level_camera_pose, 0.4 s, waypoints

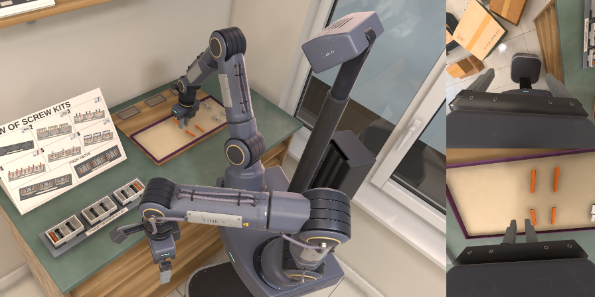R -30 1053 1155, -5 100 6, 71 0 70, 17. L -46 816 428, 0 100 0, -35 0 94, 110. Base. Camera 1135, 9 71 70, 99 -13 0
R492763539495600506571500570017 L488704357500600500465500594110 B500500500

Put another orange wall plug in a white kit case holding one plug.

R506768557500600500571500570017
